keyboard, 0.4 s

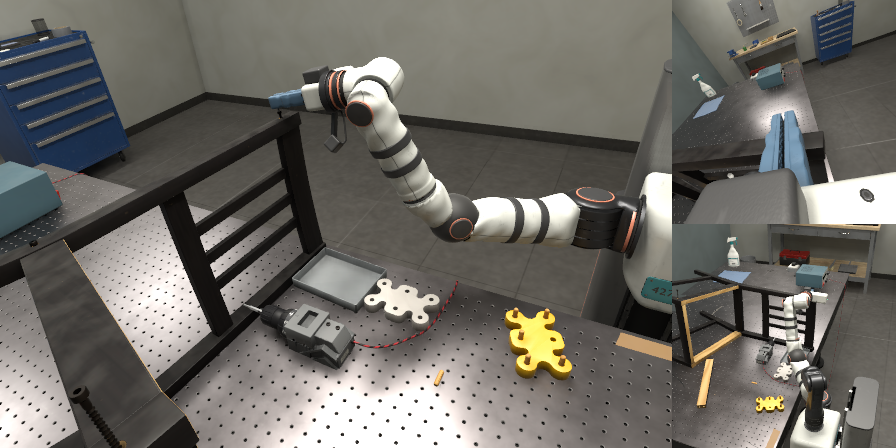R -133 265 802, -87 20 45, 47 4 88, 3. Camera 627, -5 56 82, 100 10 0

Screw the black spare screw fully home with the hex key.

> a2 r5 w2 k3 q23 j2 x3
